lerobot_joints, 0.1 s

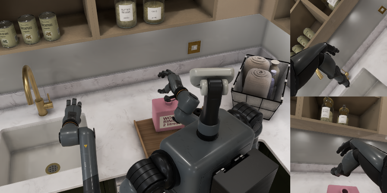R joints 0 26 -28 139 -42 -68 82, 524 -187 1243, 81 11 -57, 53 -54 65, 56, tips 17 10 124, 27 83 125, 6 83 125, -13 40 67. L joints 9 34 -4 122 41 -44 -13, 631 220 1183, 66 -17 -73, -58 50 -64, 96, tips 17 13 122, 29 -106 123, 6 -107 125, -18 -107 121. Torso joints 788. Camera -390 532 2108, 64 -44 -63, -58 -81 -3
{"right_j1.pos": 0.0, "right_j2.pos": 25.6, "right_j3.pos": -28.1, "right_j4.pos": 139.1, "right_j5.pos": -42.1, "right_j6.pos": -67.6, "right_j7.pos": 81.8, "right_grip.pos": 59, "right_thumb_x.pos": 17.2, "right_thumb_y.pos": 10.1, "right_thumb_z.pos": 123.6, "right_index_x.pos": 26.8, "right_index_y.pos": 82.8, "right_index_z.pos": 124.8, "right_middle_x.pos": 5.6, "right_middle_y.pos": 82.9, "right_middle_z.pos": 124.6, "right_ring_x.pos": -13.1, "right_ring_y.pos": 40.4, "right_ring_z.pos": 67.1, "left_j1.pos": 9.1, "left_j2.pos": 33.7, "left_j3.pos": -3.7, "left_j4.pos": 122.4, "left_j5.pos": 40.7, "left_j6.pos": -43.9, "left_j7.pos": -13.0, "left_grip.pos": 100, "left_thumb_x.pos": 17.0, "left_thumb_y.pos": 12.7, "left_thumb_z.pos": 122.0, "left_index_x.pos": 29.1, "left_index_y.pos": -106.0, "left_index_z.pos": 123.5, "left_middle_x.pos": 5.6, "left_middle_y.pos": -106.9, "left_middle_z.pos": 124.6, "left_ring_x.pos": -18.0, "left_ring_y.pos": -107.0, "left_ring_z.pos": 121.0, "t1.pos": 788.2}

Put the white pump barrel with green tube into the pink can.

{"right_j1.pos": 5.4, "right_j2.pos": 30.3, "right_j3.pos": -22.6, "right_j4.pos": 140.1, "right_j5.pos": -10.2, "right_j6.pos": -69.4, "right_j7.pos": 66.7, "right_grip.pos": 58, "right_thumb_x.pos": 17.1, "right_thumb_y.pos": 10.4, "right_thumb_z.pos": 123.6, "right_index_x.pos": 26.6, "right_index_y.pos": 83.4, "right_index_z.pos": 125.2, "right_middle_x.pos": 5.6, "right_middle_y.pos": 82.2, "right_middle_z.pos": 124.6, "right_ring_x.pos": -13.1, "right_ring_y.pos": 40.4, "right_ring_z.pos": 67.2, "left_j1.pos": 6.0, "left_j2.pos": 39.5, "left_j3.pos": 2.2, "left_j4.pos": 126.4, "left_j5.pos": 67.3, "left_j6.pos": -53.2, "left_j7.pos": -11.1, "left_grip.pos": 100, "left_thumb_x.pos": 16.8, "left_thumb_y.pos": 12.6, "left_thumb_z.pos": 122.0, "left_index_x.pos": 29.1, "left_index_y.pos": -105.9, "left_index_z.pos": 123.5, "left_middle_x.pos": 5.6, "left_middle_y.pos": -106.9, "left_middle_z.pos": 124.6, "left_ring_x.pos": -18.0, "left_ring_y.pos": -107.0, "left_ring_z.pos": 121.0, "t1.pos": 789.0}
